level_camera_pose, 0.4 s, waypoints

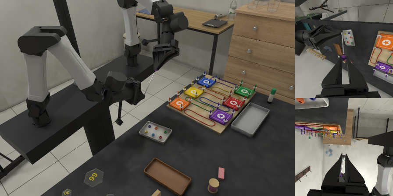R -50 565 761, 67 29 68, -71 -3 71, 8. L 18 453 824, -14 76 -63, 59 58 57, 13. Camera 694, -3 60 80, 100 5 0
R488641440567529568429497571008 L504613456486576437559558557013

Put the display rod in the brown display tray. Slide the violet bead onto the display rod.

R487641440567529568429497571004 L504614455486576437559558557012
